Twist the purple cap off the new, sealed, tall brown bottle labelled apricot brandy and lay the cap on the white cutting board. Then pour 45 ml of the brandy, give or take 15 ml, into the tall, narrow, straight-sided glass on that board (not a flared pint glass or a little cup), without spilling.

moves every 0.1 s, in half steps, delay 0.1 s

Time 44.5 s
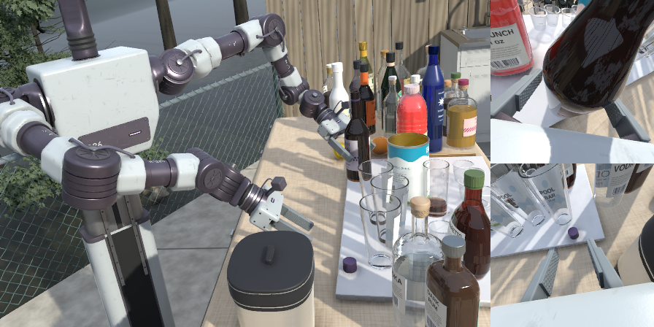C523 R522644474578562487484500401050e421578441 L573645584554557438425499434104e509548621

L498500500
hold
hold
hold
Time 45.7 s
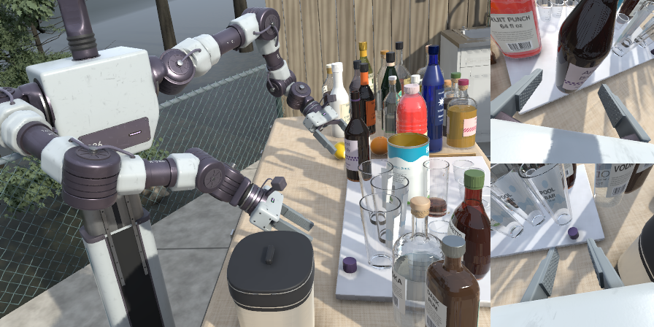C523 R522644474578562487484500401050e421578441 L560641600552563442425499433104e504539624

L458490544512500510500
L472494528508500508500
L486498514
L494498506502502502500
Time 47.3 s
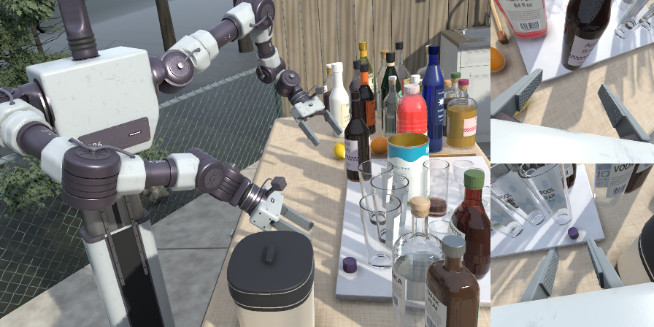C523 R522644474578562487484500401050e421578441 L552638608546571446425499434104e503533623

hold
hold
hold
hold
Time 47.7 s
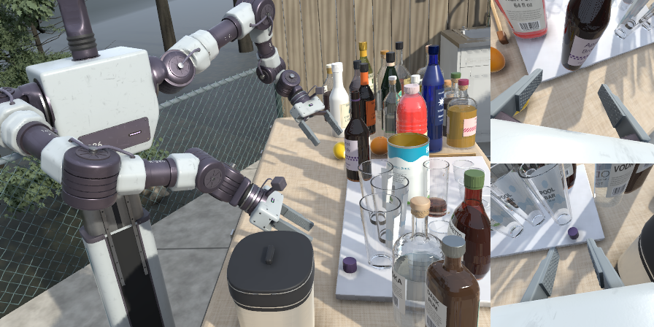C523 R522644474578562487484500401050e421578441 L552638608546570446425499434104e503533623

done
